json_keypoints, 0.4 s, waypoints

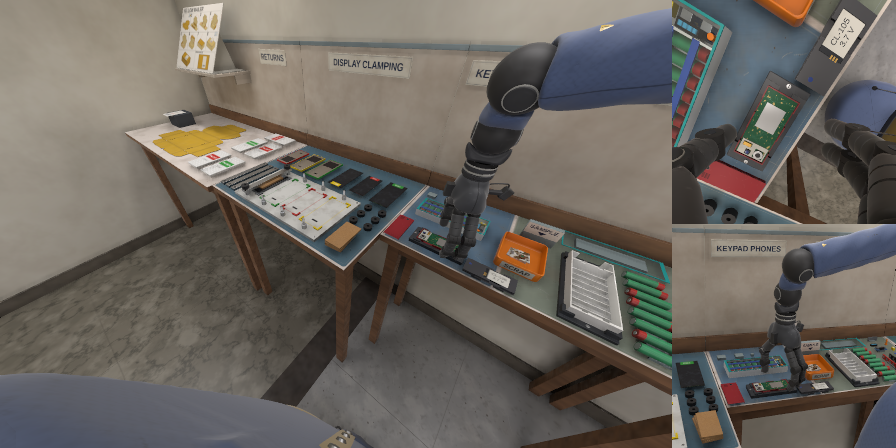R 640 21 65, 0 1 -100, -95 -33 0, 101, tips 0 -67 177, 15 56 178, -15 57 178. Camera 127 42 471, 64 41 -65, 53 -85 0
{"arm": {"points": [640.7, 19.9, 185.4, 697.4, 40.7, 65.4, 583.1, 1.4, 65.5], "thumb": [0.0, -67.0, 177.0], "index": [15.2, 56.1, 178.2], "middle": [-15.2, 56.7, 178.1]}}

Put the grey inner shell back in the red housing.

{"arm": {"points": [633.6, -23.1, 184.0, 676.8, -15.1, 63.7, 588.3, -30.1, 64.4], "thumb": [0.0, -52.1, 177.0], "index": [15.2, 36.9, 178.2], "middle": [-15.2, 37.5, 178.1]}}
